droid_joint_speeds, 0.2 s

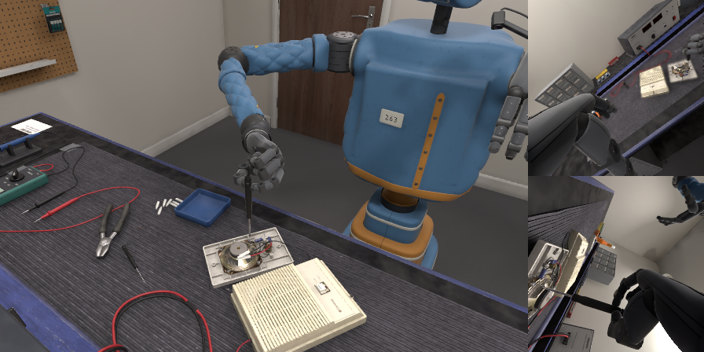R joints 92 56 -102 108 -56 -23 67, 654 -177 153, 99 4 -13, -1 96 26, 0, tips 17 34 108, 25 55 109, 6 45 63, -14 43 56. L joints 115 51 -67 125 85 -104 71, 439 201 280, 0 0 -100, -100 0 0, 96, tips 17 13 122, 29 -106 123, 6 -107 125, -18 -107 121. Torso joints 328. Camera 1105 159 548, -69 -46 -55, -55 83 0

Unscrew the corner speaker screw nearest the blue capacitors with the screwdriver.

[0.33, -0.20, -0.40, 0.25, 1.28, -0.84, -1.01, 1.00, 0.000, 0.000, 0.000, 0.000, 0.000, 0.000, 0.000, 0.000, 0.000, 0.000, 0.000, 0.000, 0.00, 0.00, 0.00, 0.00, 0.00, 0.00, 0.00, 0.00, 0.000, 0.000, 0.000, 0.000, 0.000, 0.000, 0.000, 0.000, 0.000, 0.000, 0.000, 0.000, 0.000]
